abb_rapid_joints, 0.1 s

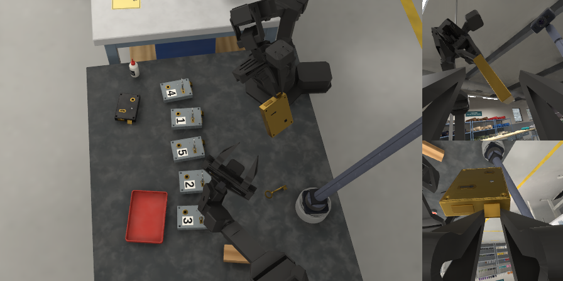R joints 54 1 50 42 112 -46, 154 -131 455, -42 48 -77, -83 -56 10, 15. L joints 58 40 79 141 109 49, 226 -33 340, -47 -37 80, -79 59 -19, 54. Camera 364 483 1400, -4 -46 -89, -100 6 2
T_ROB_R: MoveAbsJ [53.6,1.2,50.4,41.8,112.1,-46.3], vmax, fine, tool0;
T_ROB_R: g_MoveTo 14.9;
T_ROB_L: MoveAbsJ [58.5,39.8,78.7,141.1,108.6,48.5], vmax, fine, tool0;
T_ROB_L: g_MoveTo 54.0;

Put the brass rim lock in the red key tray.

T_ROB_R: MoveAbsJ [53.4,3.3,49.5,46.2,109.7,-52.5], vmax, fine, tool0;
T_ROB_R: g_MoveTo 4.1;
